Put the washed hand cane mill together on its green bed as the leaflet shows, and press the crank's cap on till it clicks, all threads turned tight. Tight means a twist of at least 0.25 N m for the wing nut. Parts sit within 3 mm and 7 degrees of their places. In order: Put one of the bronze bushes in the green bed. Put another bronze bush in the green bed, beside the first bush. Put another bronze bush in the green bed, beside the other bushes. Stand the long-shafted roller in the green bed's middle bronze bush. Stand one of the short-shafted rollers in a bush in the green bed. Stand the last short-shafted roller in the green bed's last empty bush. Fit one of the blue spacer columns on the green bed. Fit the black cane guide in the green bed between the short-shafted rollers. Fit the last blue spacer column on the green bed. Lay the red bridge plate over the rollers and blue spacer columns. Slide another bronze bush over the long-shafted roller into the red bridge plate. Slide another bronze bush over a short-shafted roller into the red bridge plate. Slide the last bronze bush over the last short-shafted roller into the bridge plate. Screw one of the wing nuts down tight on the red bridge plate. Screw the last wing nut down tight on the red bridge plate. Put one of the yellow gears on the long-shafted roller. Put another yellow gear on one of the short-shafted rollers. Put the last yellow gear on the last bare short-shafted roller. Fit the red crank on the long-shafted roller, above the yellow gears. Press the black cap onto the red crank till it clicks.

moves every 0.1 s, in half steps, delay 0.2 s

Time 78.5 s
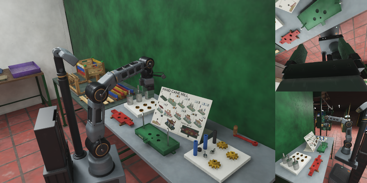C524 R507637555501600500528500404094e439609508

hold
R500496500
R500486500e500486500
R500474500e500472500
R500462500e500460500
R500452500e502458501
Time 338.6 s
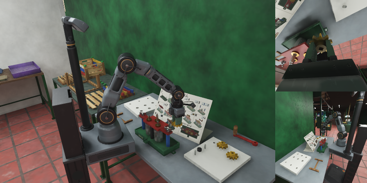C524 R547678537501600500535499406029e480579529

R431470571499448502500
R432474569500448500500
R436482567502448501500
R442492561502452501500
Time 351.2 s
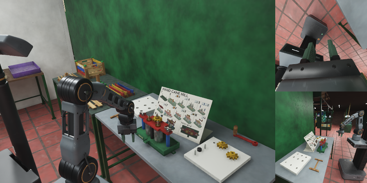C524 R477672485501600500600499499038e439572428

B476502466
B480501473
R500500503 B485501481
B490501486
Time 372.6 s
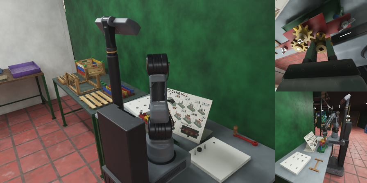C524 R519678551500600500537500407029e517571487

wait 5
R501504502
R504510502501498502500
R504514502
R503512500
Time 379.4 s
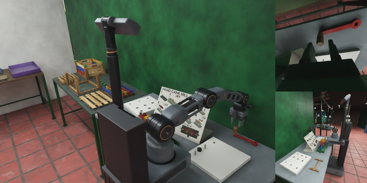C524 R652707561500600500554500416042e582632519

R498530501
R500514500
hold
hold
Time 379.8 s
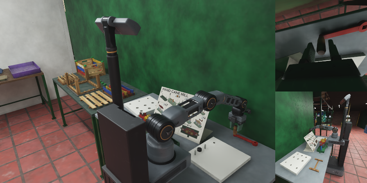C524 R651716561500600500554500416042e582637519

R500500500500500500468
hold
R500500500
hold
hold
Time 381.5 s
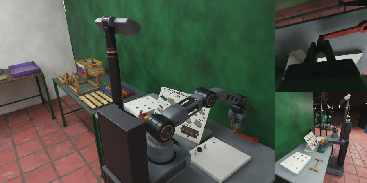C524 R649709561500600500557500418024e581629519

R432406485498446501500
R432408485498446501500
R429408485500446500500
R425412483500444500500
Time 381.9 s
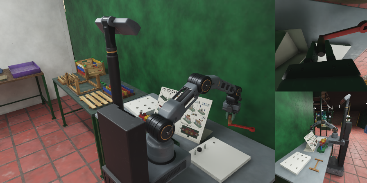C524 R637690558500600501581500442024e571606515

R422414483500440500500
R419418483498436501500
R418420481498434501500
R416424482500434500500
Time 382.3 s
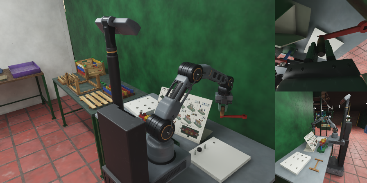C524 R621672555500600501598500479024e557589509

R416424482500434500500
R416428482500434500500
R418434481500434500500
R416456482500432500500
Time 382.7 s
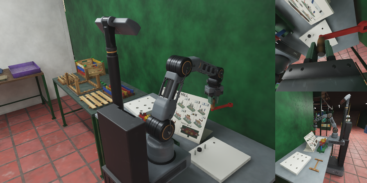C524 R604656551500600501596500527024e542578500

R413478482500432500500
R409494480500432500500
R408502479500432500500
R414512479500432500500
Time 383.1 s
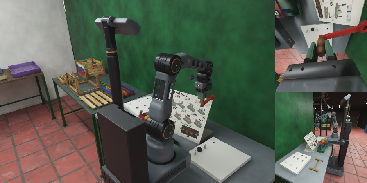C524 R586646548500600500573500569024e528572490

R419520483500432500500
R420528484500432500500
R415530481500430500500
R412530481501430502500
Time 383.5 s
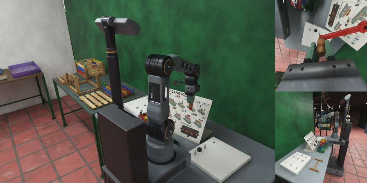C524 R568649544500600500531500595024e518570480

R412530481501432502500
R419528483500434503500
R432526485501440502500
R454524489501462502500
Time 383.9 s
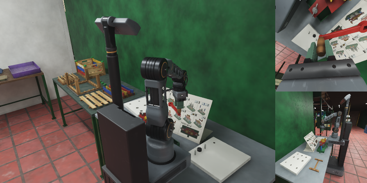C524 R549655540500600500481500598024e512571471

R475520495500482500500
R490512498
hold
R500498500
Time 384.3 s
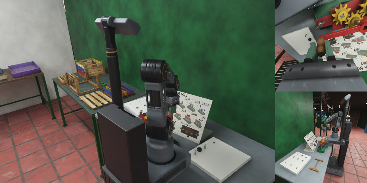C524 R539661538500600500453500588024e512571467

R501498502501500502500
hold
R500498500
hold
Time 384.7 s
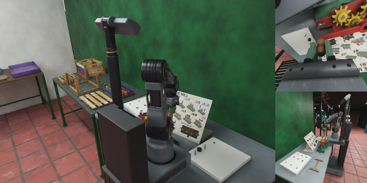C524 R538661538500600500453500588024e512571467

hold
hold
R500510500
R501522502
R501526502
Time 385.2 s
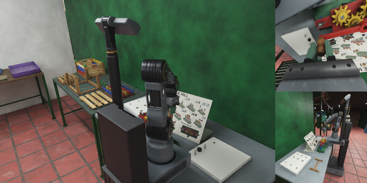C524 R539661538500600500453500588024e512571467

R502520499
R502516499
R500516500
R498516501
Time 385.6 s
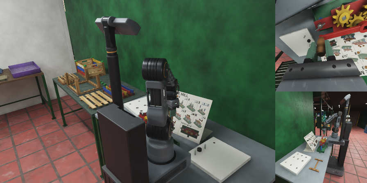C524 R539666538500600500453500588024e513571470

R500514500
hold
hold
R498500501500500500500
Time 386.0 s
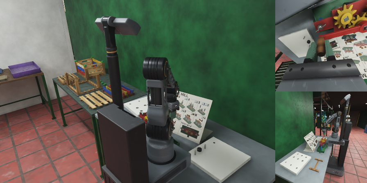C524 R539670538500600500453500588024e514571473

hold
R500502500500500500520
hold
hold
R498500501
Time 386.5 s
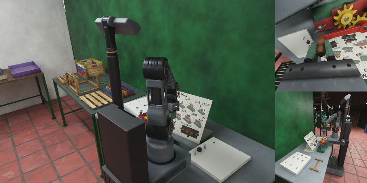C524 R539670538500600501453499588025e514571473

hold
hold
R502498499
R502486499
R500474500
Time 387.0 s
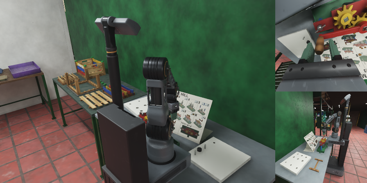C524 R539670538500600500453500588044e514571473

R500460500
R502454499500502500500
R509454498500514500500
R516464494498530501500
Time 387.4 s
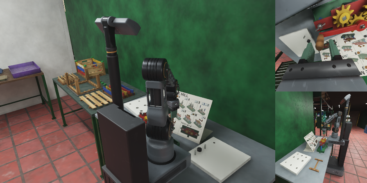C524 R539667538500600500453499588044e513571469

R525482492498548501500
R526500491499560498500
R529512488499566498500
R532518488500566500500
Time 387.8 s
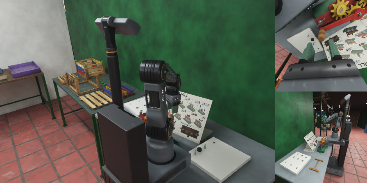C524 R541658537499600500466499594044e511572466

R532524488500566500500
R531528490499566498500
R529532488499566498500
R529536488500566500500
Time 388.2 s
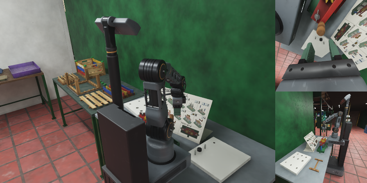C524 R549661534499600501520500598044e511571469

R531538487500566500500
R532538488499566498500
R532538488499564498500
R531538490499564498500
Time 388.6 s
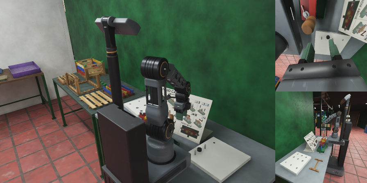C524 R555669532499600500563500577044e514571475

R531540490500564497500
R531544490502564499500
R529550488500566500500
R531556487500566500500
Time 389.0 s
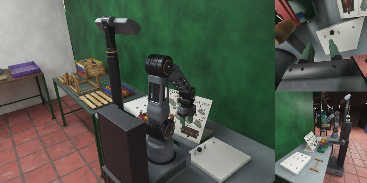C524 R562677529500600500592500540044e519571482

R532558488499566498500
R532558488499566498500
R531556490499566498500
R531558490500566500500
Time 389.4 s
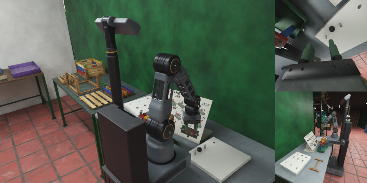C524 R568689526500600500600500492044e529572491

R532558488500566500500
R532556488499566498497
R528552489500562497500
R523548490502554499500
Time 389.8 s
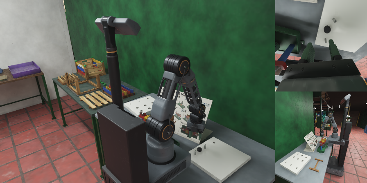C524 R575702524499600500584501446044e542578499

R518538493500536500500
R510526497500518500500
R504514499
R502504499500502500500
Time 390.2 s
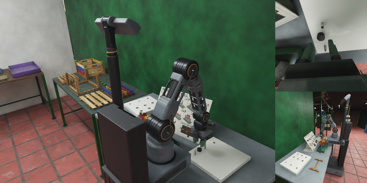C524 R580712522499600500558500419041e553584503

hold
hold
hold
R500510503
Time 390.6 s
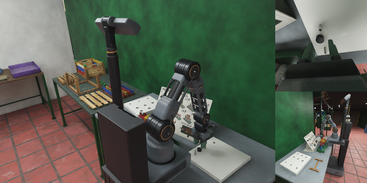C524 R581714522500600500555500417041e554585504

R500522506
R500534506
R501538504
R501532502
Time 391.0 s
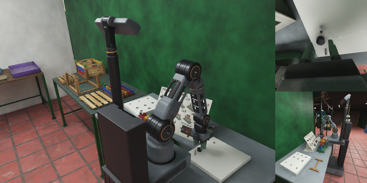C524 R581717523500600500556500417041e556586505

R500522500
hold
R500504500
hold
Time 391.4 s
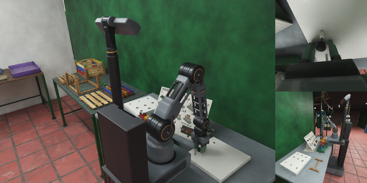C524 R581723523499600500556500417041e560591509

R500500500500500500478
hold
hold
hold
hold
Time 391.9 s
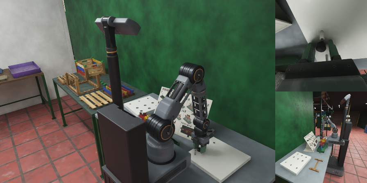C524 R581723523500600500556500417041e561592509

hold
hold
hold
R500500500500500500490
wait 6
R500482500
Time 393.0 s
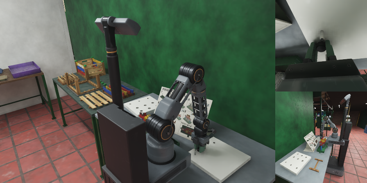C524 R581723523500600500556500417027e561592509

R500464500
R500448500
R498440501
R492430509500496500500
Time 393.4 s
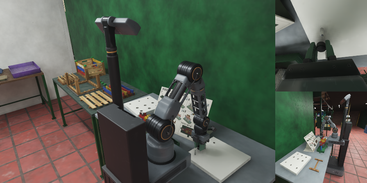C524 R581718523500600500556500417027e558589507

R480420520500490500500
R466414534500482500500
R456414543500478500500
R452416549498474501500
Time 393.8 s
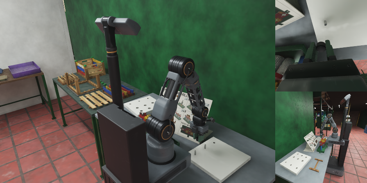C524 R578702526500600500559500420027e546580501

R452416552498474501500
R448420556501472502500
R442430558501470502500
R429452558501466502500
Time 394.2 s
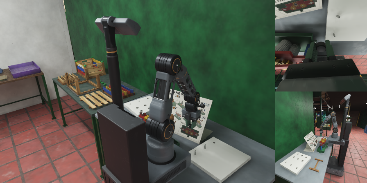C524 R569686535501600500572499430027e530573493

R415474557498462501500
R405484555498460501500
R402484555501460502500
R402482552501460502500
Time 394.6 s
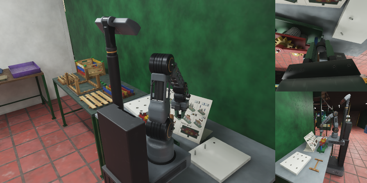C524 R552675548501600499588499453027e522571489

R404482554501460502500
R407486551500460503500
R414488547500464503500
R439498534501474502500
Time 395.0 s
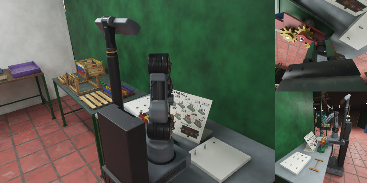C524 R531671559501600500598499479027e519571491

R467508520501486502500
R487510509
hold
hold
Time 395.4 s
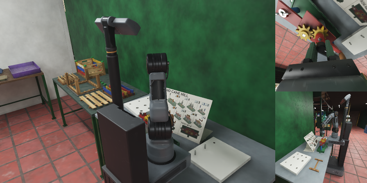C524 R520671565500600500600500495027e517572495

hold
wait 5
R499512498
R497524500
R497528500
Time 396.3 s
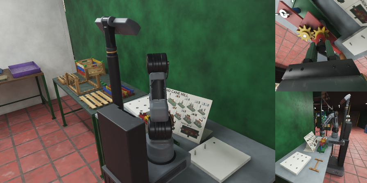C524 R520671566500600500600500495027e517572496

R500524500
R500520500
R500520500
R500520500
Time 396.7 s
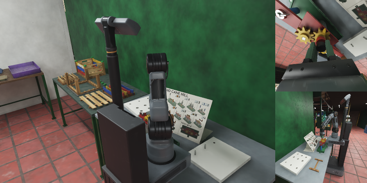C524 R519676566500600500600500495027e517573499

R500522500
R500522500
hold
hold
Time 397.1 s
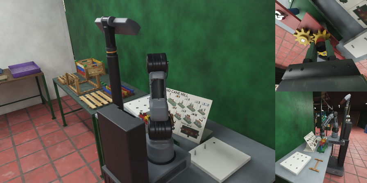C524 R519679566500600501600500495028e517573501

R500506497
R500498497
R499496498
hold
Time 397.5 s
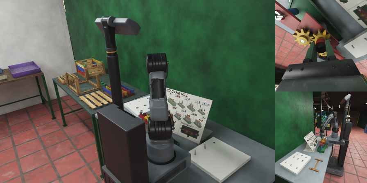C524 R519679566500600500600500495027e517574501

hold
R500498500
R500500500500500500513
hold
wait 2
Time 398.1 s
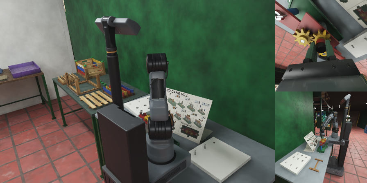C524 R519679566500600500600500495027e517574501

hold
hold
R502498499
R502484499
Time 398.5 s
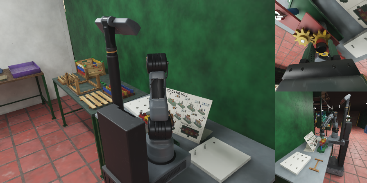C524 R519679566500600500600500495040e517574501

R499468498498500501504
R495454497
R489444494500500500515
R478430484
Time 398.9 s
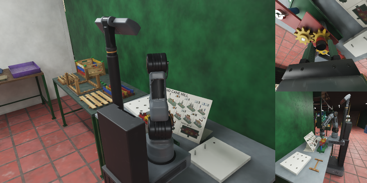C524 R519676565500600500600500495040e517573499

R468420478500500500519
R465420475
R466426476500500500506
R474444482
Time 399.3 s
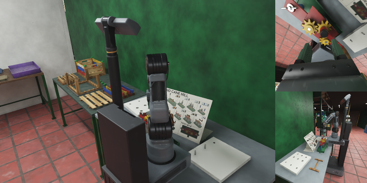C524 R515662562500600500600500495064e516571487

R482464489
R492482497
R497494500
hold
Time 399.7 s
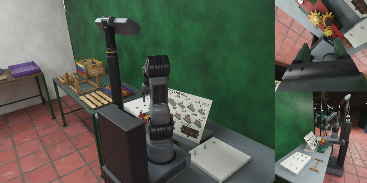C524 R509649558500600500600500495070e516570478

hold
hold
hold
hold
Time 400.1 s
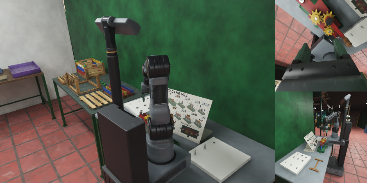C524 R509648558500600500600500495070e516570478

hold
hold
hold
hold
